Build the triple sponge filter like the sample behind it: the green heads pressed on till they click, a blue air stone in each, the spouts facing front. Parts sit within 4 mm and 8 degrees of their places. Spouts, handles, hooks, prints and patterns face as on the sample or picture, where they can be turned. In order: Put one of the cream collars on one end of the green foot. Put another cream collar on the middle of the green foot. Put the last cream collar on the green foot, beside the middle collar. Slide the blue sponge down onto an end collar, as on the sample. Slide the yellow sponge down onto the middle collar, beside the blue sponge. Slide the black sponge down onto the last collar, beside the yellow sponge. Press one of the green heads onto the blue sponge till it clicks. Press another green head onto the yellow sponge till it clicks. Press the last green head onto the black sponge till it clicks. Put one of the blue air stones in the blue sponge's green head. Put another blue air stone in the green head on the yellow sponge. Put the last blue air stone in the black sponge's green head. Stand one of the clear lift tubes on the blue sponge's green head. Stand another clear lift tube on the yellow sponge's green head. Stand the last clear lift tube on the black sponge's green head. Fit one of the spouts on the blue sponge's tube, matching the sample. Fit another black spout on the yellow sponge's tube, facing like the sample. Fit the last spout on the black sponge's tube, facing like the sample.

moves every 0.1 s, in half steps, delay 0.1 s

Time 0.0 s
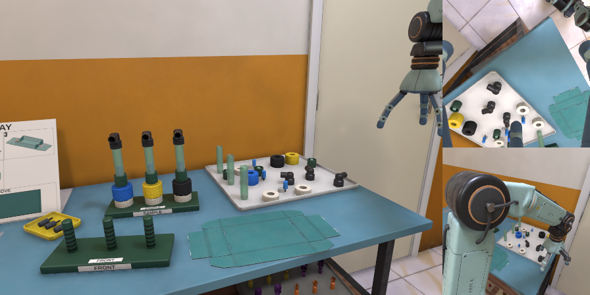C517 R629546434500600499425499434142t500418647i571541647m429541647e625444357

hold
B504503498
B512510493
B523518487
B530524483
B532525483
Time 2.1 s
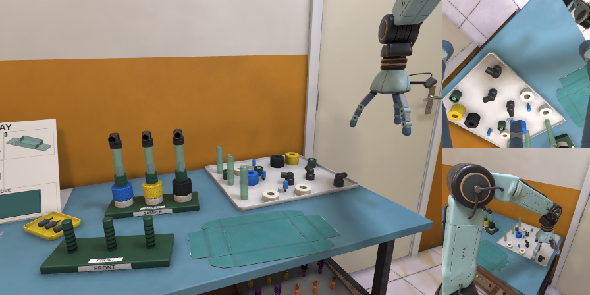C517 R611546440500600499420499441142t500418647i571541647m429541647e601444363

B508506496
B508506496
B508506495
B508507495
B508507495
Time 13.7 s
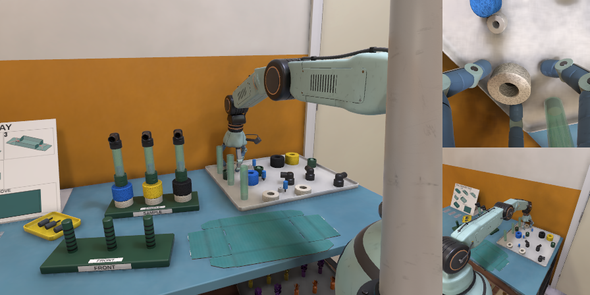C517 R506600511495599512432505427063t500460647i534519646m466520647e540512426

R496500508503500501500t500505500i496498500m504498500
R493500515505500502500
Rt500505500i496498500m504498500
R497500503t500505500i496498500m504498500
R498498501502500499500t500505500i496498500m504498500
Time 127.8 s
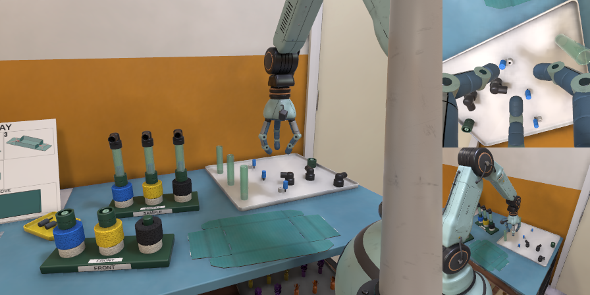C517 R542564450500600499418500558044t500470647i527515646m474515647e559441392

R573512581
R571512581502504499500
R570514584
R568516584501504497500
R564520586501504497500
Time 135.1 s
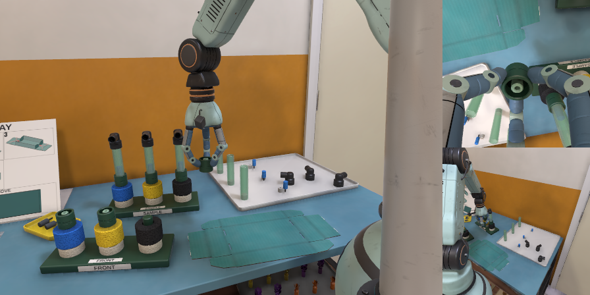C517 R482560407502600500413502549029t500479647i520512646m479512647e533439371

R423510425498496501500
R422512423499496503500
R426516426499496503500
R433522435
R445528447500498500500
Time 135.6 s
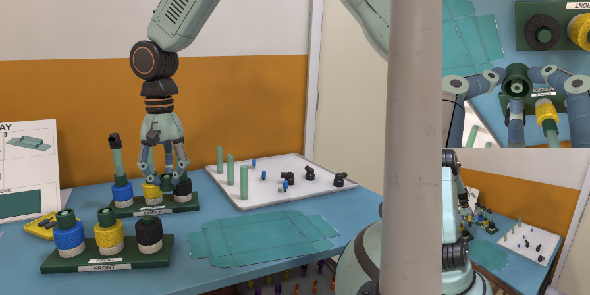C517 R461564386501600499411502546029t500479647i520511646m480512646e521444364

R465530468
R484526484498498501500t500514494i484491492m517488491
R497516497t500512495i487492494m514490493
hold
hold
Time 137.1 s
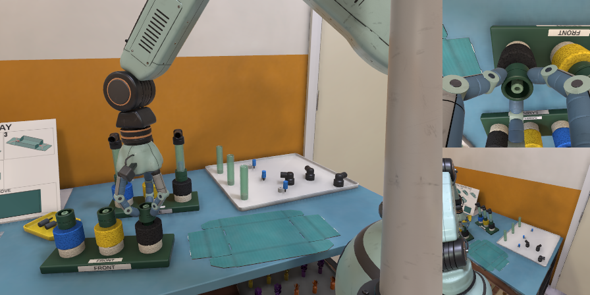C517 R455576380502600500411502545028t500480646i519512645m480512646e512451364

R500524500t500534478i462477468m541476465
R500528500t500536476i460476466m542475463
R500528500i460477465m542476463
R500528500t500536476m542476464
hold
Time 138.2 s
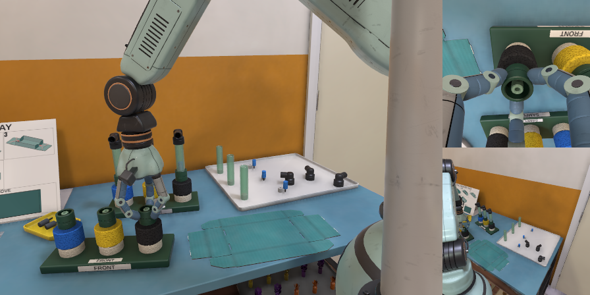C517 R455578380502600500411502545027t500480646i519512645m480512646e512452365

hold
R498498501t500531481i465479473m537478471
R498496501t500526486i470481480m532481478
Rt500526485i470481479
Rt500530482i466480474m536479473
Rt500533479i462478469m539477468
Rt500536475i460476464m542475463
Rt500529483i467481476m534480475
Rt500510495i487493494m513492494
Rt500499500i501500500m499500500
Rt500497500i503501500m498501500
Rt500496500i504502500m496502500
Rt500491500i507504500m494504500
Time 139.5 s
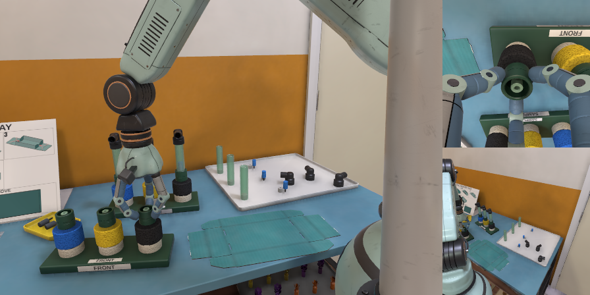C517 R455577380502600500411502545034t500476646i522513646m477513646e512451365

Rt500491500m494504500
Rt500494500i504502501m497502500
Rt500499500
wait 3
R502498499
R502490499
R500480500
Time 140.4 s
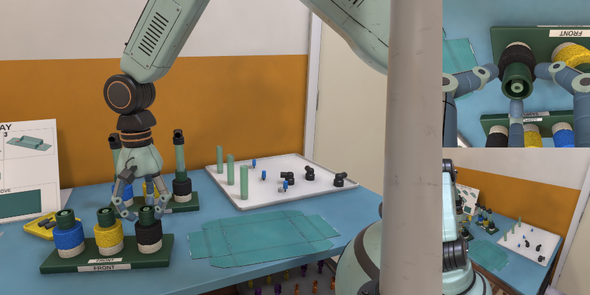C517 R455577380502600500411502545048t500469646i528516647m472517646e512451364

R500476500
R500476500
R500484500
hold
hold
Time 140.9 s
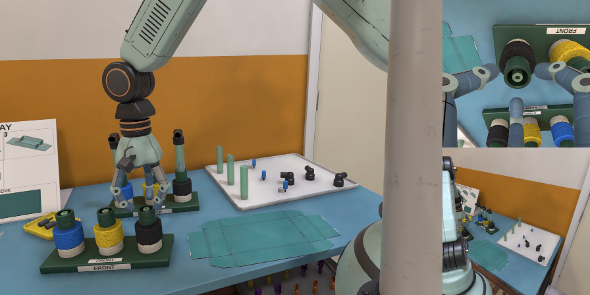C517 R455571380502600500411502545048t500469646i528516647m472517646e515449364

R503488503t500505500i495497500m505497500
R512474509t500501500i498499500m501499500
R532466525t500504499i494496498m506496498
R552464541t500504500i495497500m504497500
R570468556i496498500
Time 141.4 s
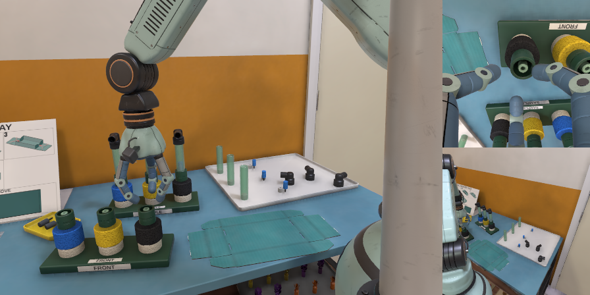C517 R459566384502600500411502545039t500472646i523513646m476514646e521444365

R581476563t500503501i497498501m502499501
R585484568t500504500i497498500m503498500
R584490566t500503499i496498499m504498499
R585494568502500499500t500502500i499499500m502499500
R585496568t500503499i496498499m503498499
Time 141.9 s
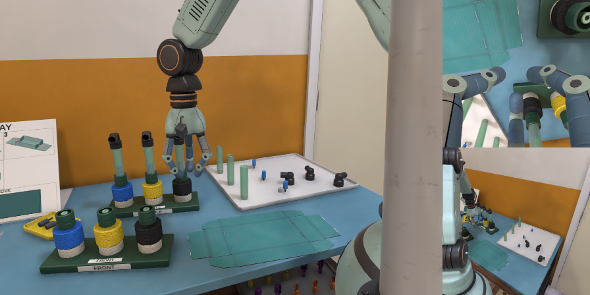C517 R481561401501600499411501545027t500478646i518511646m481511646e535437370

R585498568t500499500i501500500m499501500
R584502566t500500501m500500501
R584504566t500499501
R585508568
R584512566500500500500
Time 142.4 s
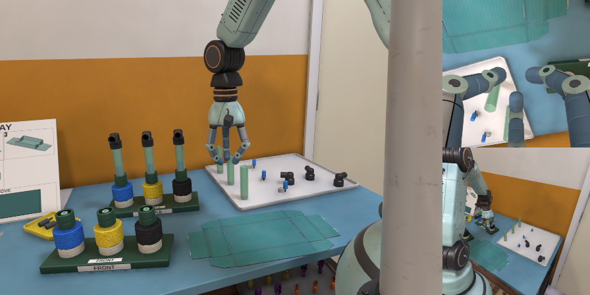C517 R504561420501600500411501545027t500478647i519510646m481511647e545436376

R584514566
R583516566
R583522566
R582528565
R577534564
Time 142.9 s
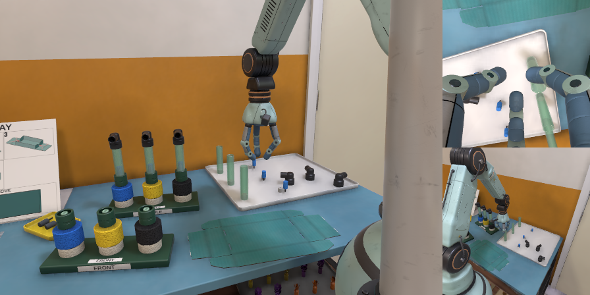C517 R526566438500600499411500545027t500478647i519510646m481511647e552439387

R577544562
R571554558
R556562546
R541566532
R523556517
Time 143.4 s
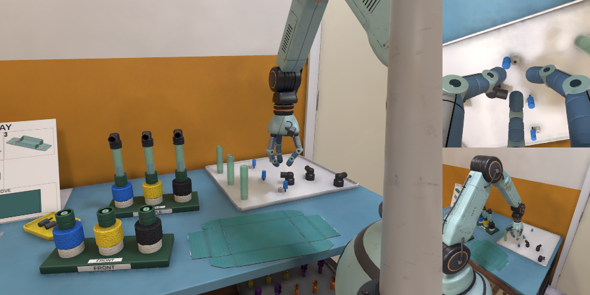C517 R544580453500600499411501545027t500478647i519510646m481511647e557450402

R508540506
R500520500
hold
hold
R500500500
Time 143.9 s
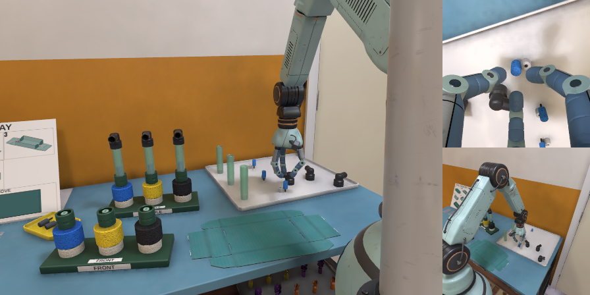C517 R546587455500600499411501545027t500478647i519510646m481511647e556453405

R500502500
R500510500
R500520500
R500530500
R500536500
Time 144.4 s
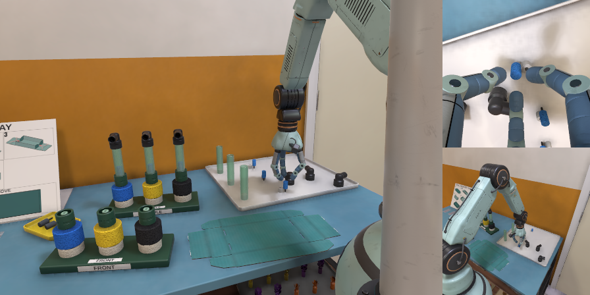C517 R546591455500600499411501545027t500478647i519510646m481511647e556456408

R500532500
R500522500
R500512500
hold
hold
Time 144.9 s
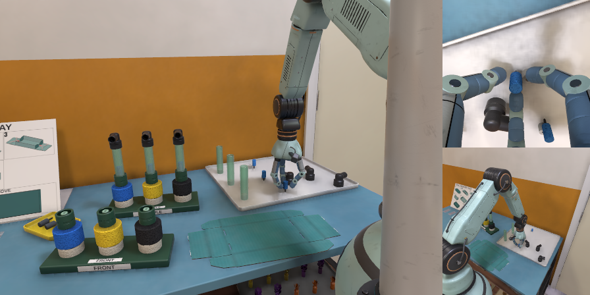C517 R546596455500600499411501545027t500478647i519510646m481511647e555459410

hold
Rt500505500i496498501m505497500
hold
Rt500505500i496498500m505497500
Rt500505500i495497500m505497500
Rt500505500i495497500m505497500
Rt500505500i495497500m505497500
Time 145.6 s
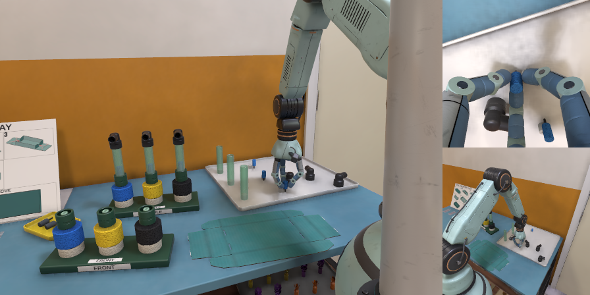C517 R546596455500600500411501545013t500486647i513507647m488507647e555459410

Rt500501499i498499498m503498498
Rt500504497i494497496m507496496
Rt500505497i493496496
Ri494497497
hold
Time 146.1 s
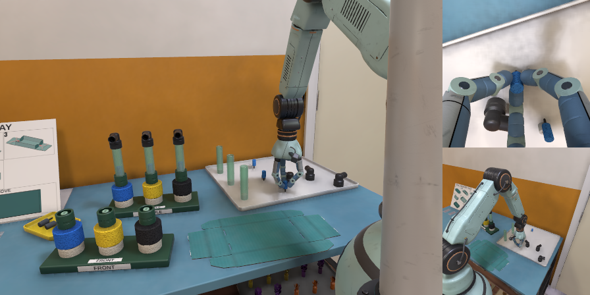C517 R546596455500600499411501545011t500487646i513507647m489506647e555459410

Rt500504498
hold
R500492500
R500480500
R499468498
R499460498
R493446492
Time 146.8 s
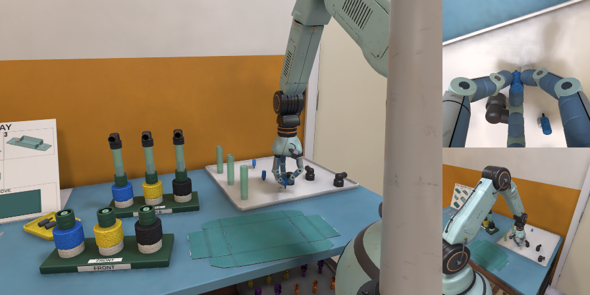C517 R546591455500600500411500545011t500487646i513507647m489506647e556455407

R483434483
R468430469
R450430454
R438440445501500502500
R431450442
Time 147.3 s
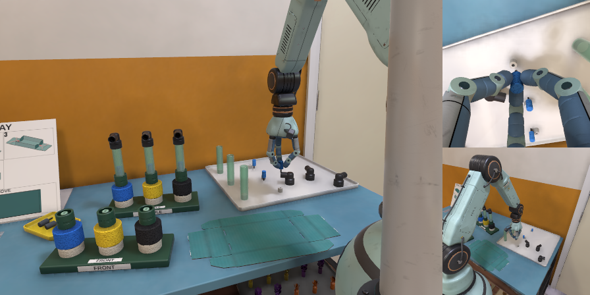C517 R538573446500600500411500545011t500487646i513507647m489506647e554442392

R426458441
R422464440498500501500
R419468439
R418472440
R416478440
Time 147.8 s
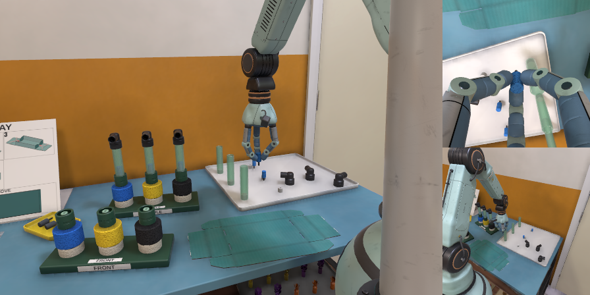C517 R517563430500600500411500545011t500487646i513507647m489506647e548436378

R414480443499500503500
R413482446
R411484446
R409486447i495496497
R408488448
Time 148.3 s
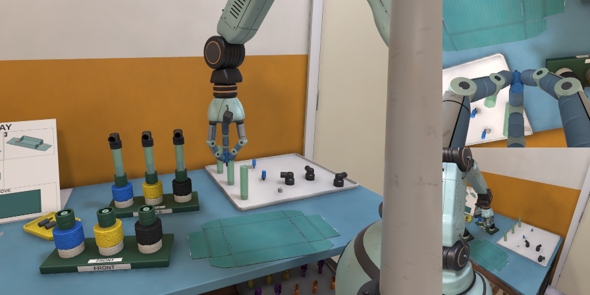C517 R494558414500600500411499545011t500487646i513507647m489506647e541435371

R408492448
R409494451
R408494454
R406496455499500503500
R404498455
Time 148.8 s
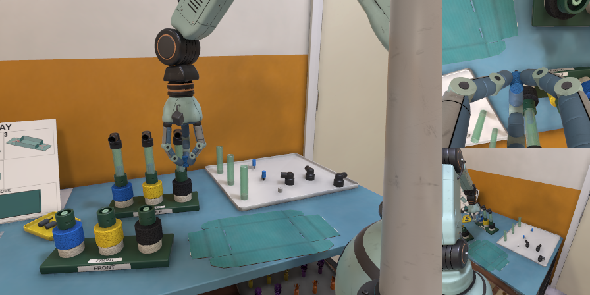C517 R469555400500600500411500545011t500487646i513506646m489506647e529440368

R403498458
R403500458
R401504460
R402506462501500502500
R401508465
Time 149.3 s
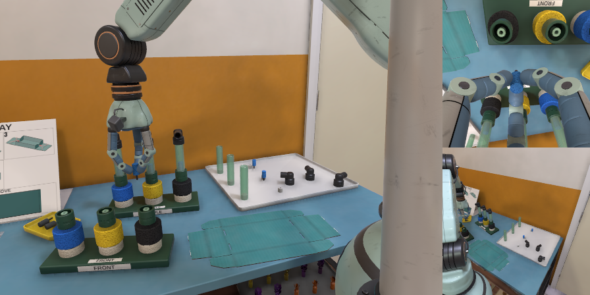C517 R442556388500600500411499546011t500487646i513506646m489506647e513450364

R402510469
R403516470
R408522473
R418528478
R440530487
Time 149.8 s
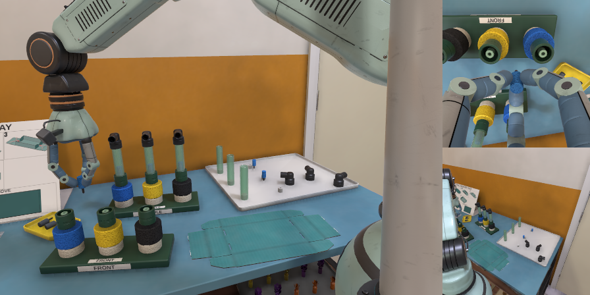C517 R417560379499600501411499546011t500487646i513506646m489506647e496470361

R468528494
R489520500
R498510501
R501502502501500502500
hold
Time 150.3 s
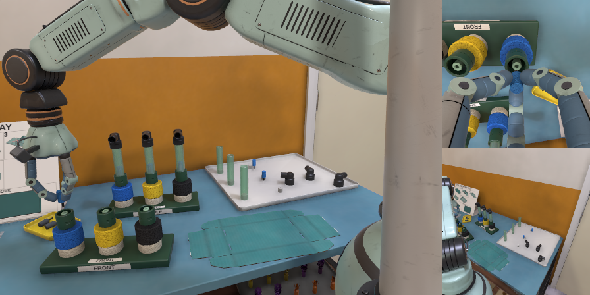C517 R411565378499600501411499545011t500487646i513506646m489506647e493476361

hold
R498508501
R498516501
R498516501499500498500
R500512500
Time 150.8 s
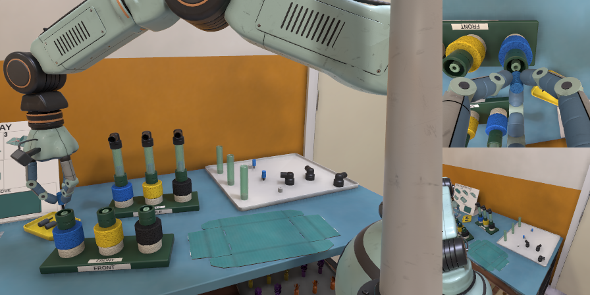C517 R411567378499600501411498545011t500487646i513506646m489506647e492477361

R500512500
R500512500
R500508500
hold
hold
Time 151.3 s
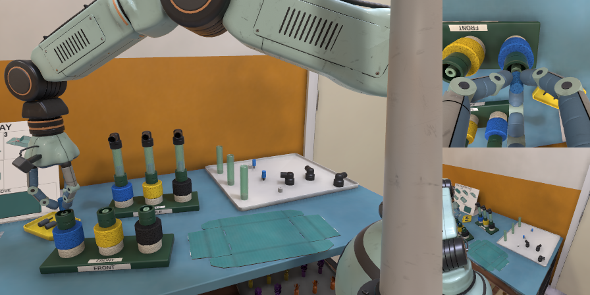C517 R411570378499600501411499545011t500487646i513506646m489506647e492478361

R500510500t500506498i493496497m508495495
R500516500t500509496i489494495m512492493
R500520500t500511495i487493493m514491491
R500520500
R500516500
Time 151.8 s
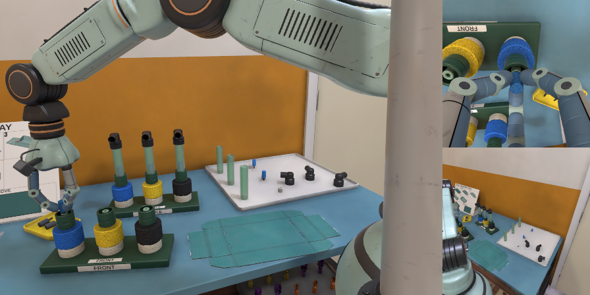C517 R411572378499600501411499545009t500487646i512506646m490505646e491479361

Rm513492492
R500508500
R500504500
hold
R500504500
hold
hold
R500500500
R500496500
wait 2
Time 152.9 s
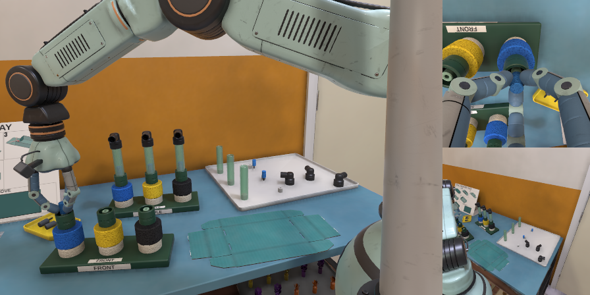C517 R411572378499600500411499545009t500487646i512506646m490505646e491479361

R502498499t500508496i490494495m510494494
R500500500t500503499i497498499m503498499
Rt500499500i501500500m499500500
Rt500497500i503502500m497501500
Rt500495499i504503499m496502499
Rt500492500i506504500m492505500
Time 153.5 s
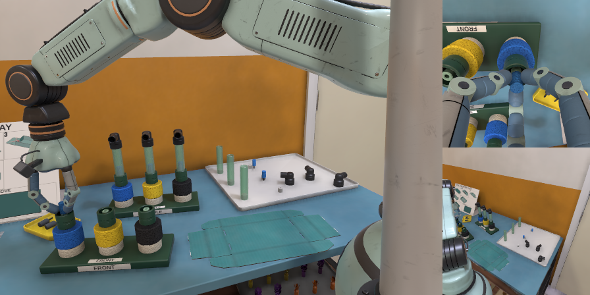C517 R411572378499600501411499545014t500484647i515507647m488506647e491479361

Rt500494500i504503500m494504500
Rt500497500
hold
hold
R500486500
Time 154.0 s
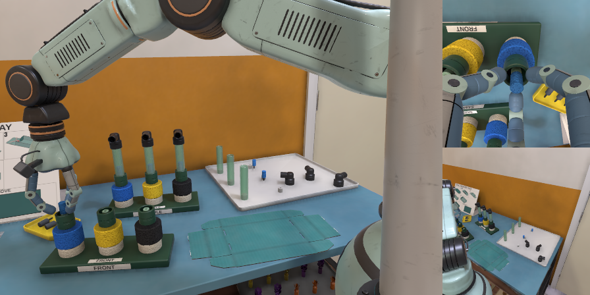C517 R411572378499600501411499545027t500478646i519511646m481510646e491479361

R502472499
R508464497
R518464498
R542468498
R567470498
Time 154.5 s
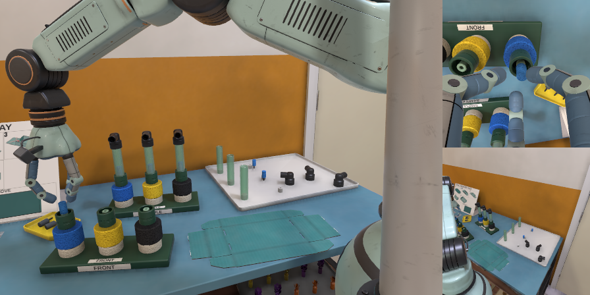C517 R415564378499600501411499545027t500478646i519511646m481511646e496470361

R589476501
R601480505
R604484508
R606486514
R604490519
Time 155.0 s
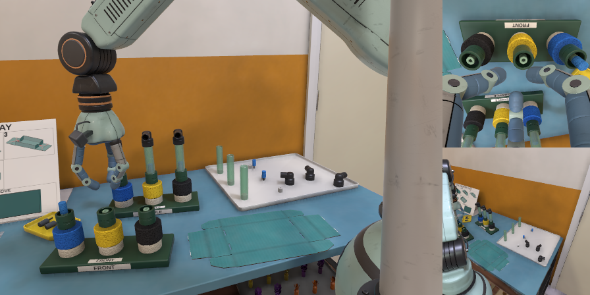C517 R441558380498600501411498545027t500478646i519511646m481511646e514449362

R604492525
R599496529
R599496533
R599498540
R596498545
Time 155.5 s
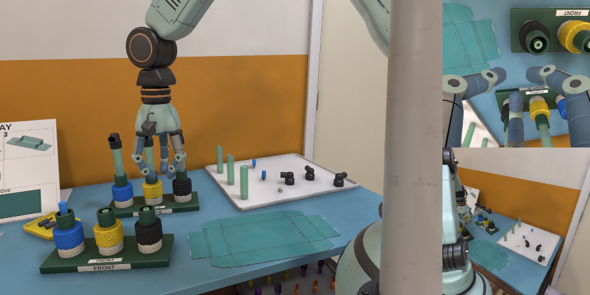C517 R469557389498600500411498545027t500478646i519511646m481511646e531437364

R591500549
R591502553
R589504560
R584506566
R581508569
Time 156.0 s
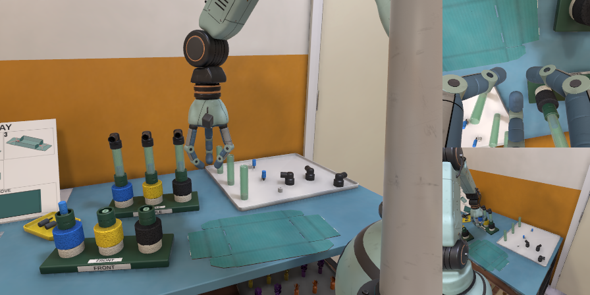C517 R493558405498600500411499545027t500478646i519511646m481511646e543433368

R576508571501500497500
R573510576
R568512578
R563514584
R559516585499500498500
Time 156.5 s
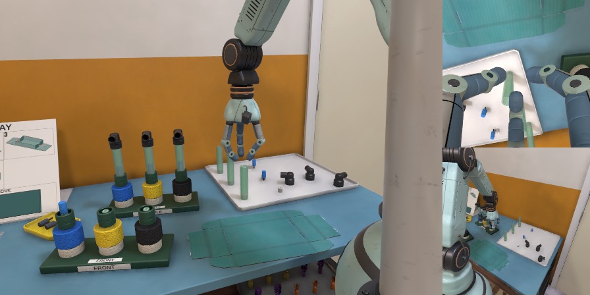C517 R512561426499600500411499545027t500478646i519511646m481511646e548435377

R554518589
R551522590
R545524592
R541526594
R535530594
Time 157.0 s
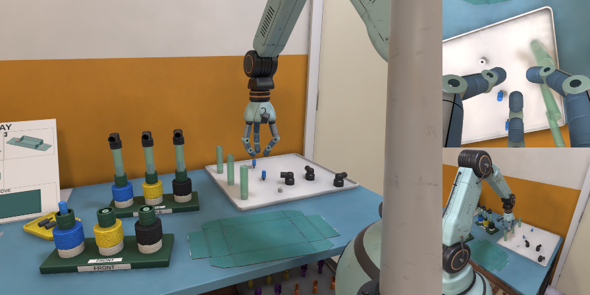C517 R525567450499600499411500545027t500478646i519511646m481511646e550444393

R531536595
R527542594
R521548590
R515556573
R509560556
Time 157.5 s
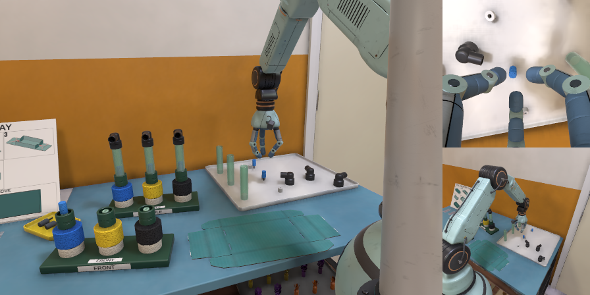C517 R532579474499600498411500545027t500478646i519511646m481511646e551461410

R504552535
R498538513
R499520503502500499500
hold
hold
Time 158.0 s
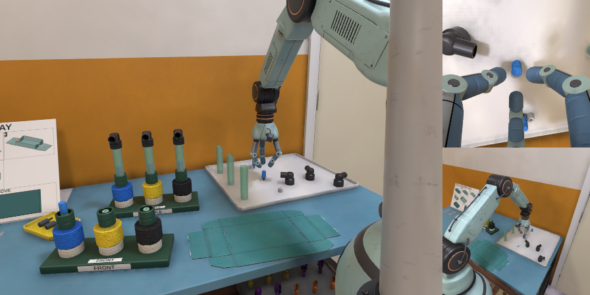C517 R532587479500600499411500545027t500478646i519511646m481511646e551468415

hold
R497510499
R497520499
R498530501
R500534500
R500532500
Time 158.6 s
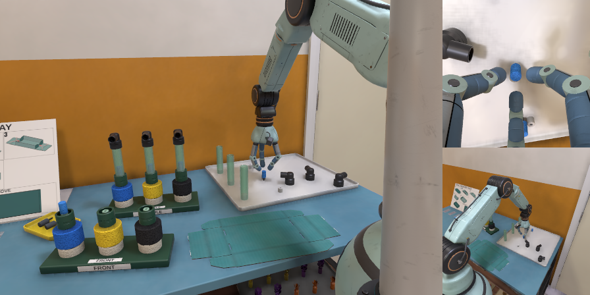C517 R532592479500600499411500545027t500478646i519511646m481511646e550472417

R501522502
R500512500
hold
hold
hold
Rt500504500i496498500m504498500
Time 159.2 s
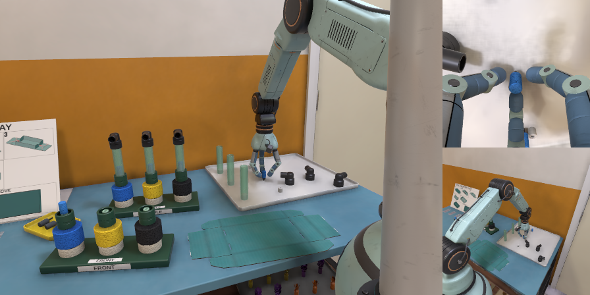C517 R532596479500600499411500545027t500478646i519511646m481511646e550474418

hold
Rt500504500i496498500m504498500
Rt500504500i496498500m504498500
Rt500504500i496498500m504498500
Rt500504500i496498500m504498500
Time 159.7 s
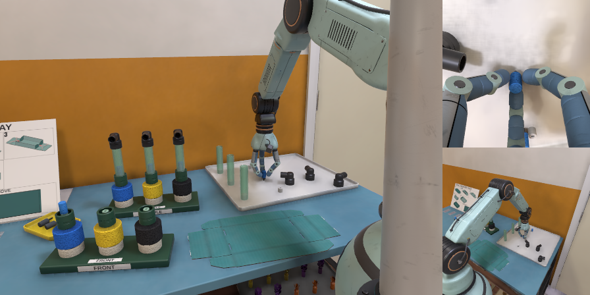C517 R532596479500600499411500545015t500485646i514508647m487508647e550474418

Rt500504500i496498500m504497500
Rt500499500i499499499m501499499
Rt500503498i495497497m505497497
Ri494497497
Rt500505498m506497497
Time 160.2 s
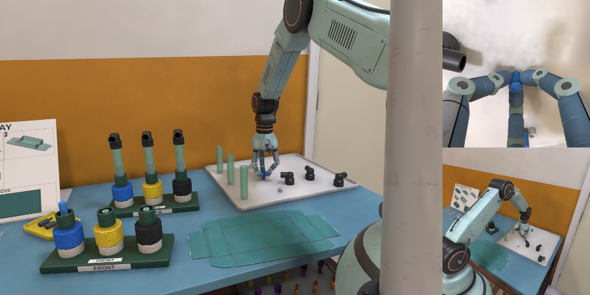C517 R532596479500600499411500545011t500486646i512507646m488507646e550474418

hold
hold
R500486500
R500472500i495497497
R500460500
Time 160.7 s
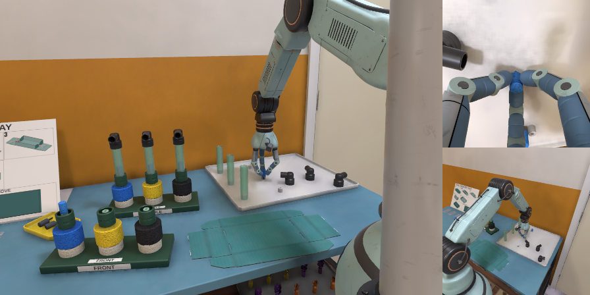C517 R532593479500600500411500545011t500486646i512507646m488507646e550472417

R501452496
R495438480
R491430463
R484428442
R478436425
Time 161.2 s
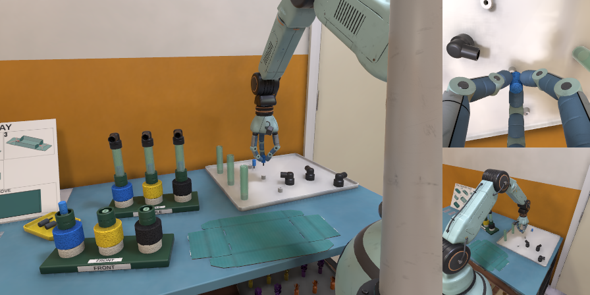C517 R530577471500600500411500545011t500486646i512507646m488507646e551458408

R468444416
R463452411
R458460409
R453464408
R450470412496500499500
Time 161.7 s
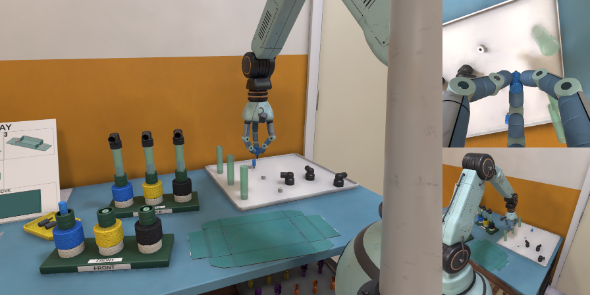C517 R520564448500600500411500545011t500486646i512507646m488507646e549442390

R444474414
R440478413
R437480416
R433482417
R429486419
